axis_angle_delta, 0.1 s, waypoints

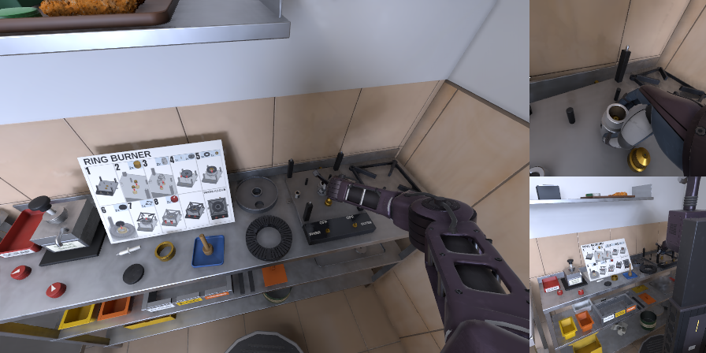R 653 -199 50, 31 32 -89, 70 -71 -1, 35, tips 12 14 104, 20 61 105, 5 61 105, -8 36 47, -18 35 43. Base. Camera 131 1 676, 67 4 -74, 5 -100 0

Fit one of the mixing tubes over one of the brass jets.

position: 0.0 0.1 0.1; rotation: 0.71 0.67 -0.22 0.1; gripper: 2.2; thumb: 0.0 -0.1 0.0; index: 0.0 0.1 0.0; middle: 0.0 0.1 0.0; ring: 0.0 0.0 0.0; little: 0.0 0.0 0.0
base: 0.0 0.0 0.0
